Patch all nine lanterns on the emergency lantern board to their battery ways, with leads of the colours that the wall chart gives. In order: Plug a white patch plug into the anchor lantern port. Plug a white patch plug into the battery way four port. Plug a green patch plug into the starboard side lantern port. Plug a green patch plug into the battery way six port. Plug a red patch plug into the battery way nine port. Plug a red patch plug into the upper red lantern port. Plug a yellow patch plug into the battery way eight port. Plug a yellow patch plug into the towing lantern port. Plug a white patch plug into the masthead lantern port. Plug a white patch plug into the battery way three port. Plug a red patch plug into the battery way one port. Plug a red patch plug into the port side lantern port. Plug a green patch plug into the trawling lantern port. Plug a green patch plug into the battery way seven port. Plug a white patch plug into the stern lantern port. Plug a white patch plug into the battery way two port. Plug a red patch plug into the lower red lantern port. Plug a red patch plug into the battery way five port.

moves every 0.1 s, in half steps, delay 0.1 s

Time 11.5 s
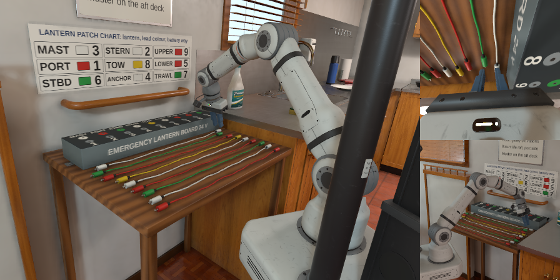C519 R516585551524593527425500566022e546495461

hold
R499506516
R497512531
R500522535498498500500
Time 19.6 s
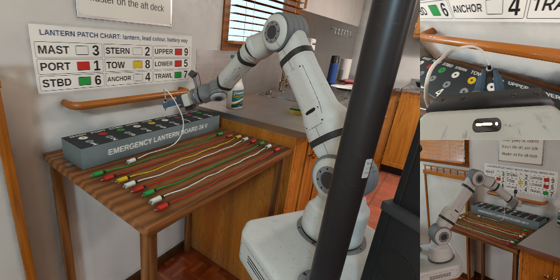C519 R458562538410536526528500596013e550489456

R500512500
R500510500
R500510498
R500512498
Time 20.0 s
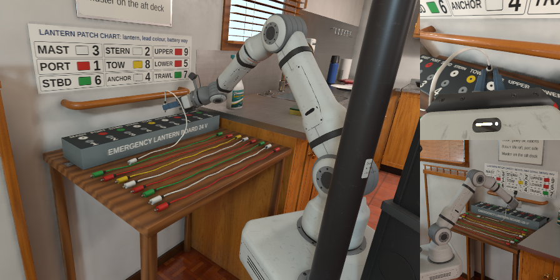C519 R458564538410536526528500596013e550490457

R500512500
R500512500
R500512500
R500512500
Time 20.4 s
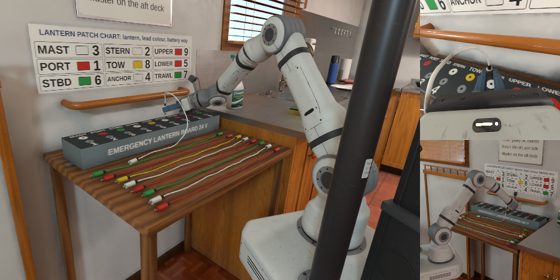C519 R458567538410536526528500596013e549491458

R500510500
R500510500
R500510500
R500512500
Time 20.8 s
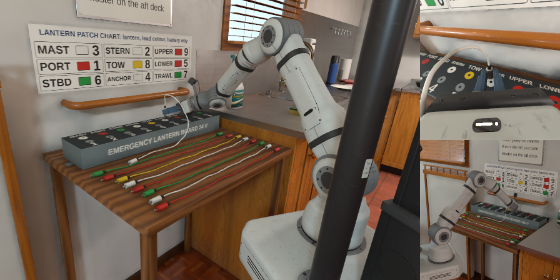C519 R458569538410536526528500596013e549492459

R502512500
R502512498
R500512498
R500512500
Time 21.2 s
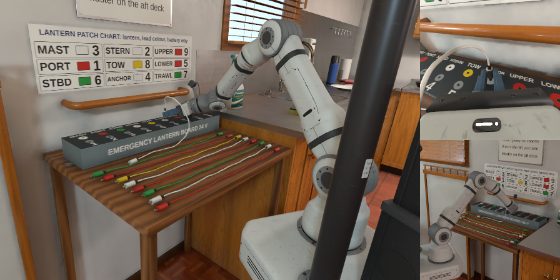C519 R458571538410536526528500596013e548493460

R500512500
R500514500
R500516500
R500520500
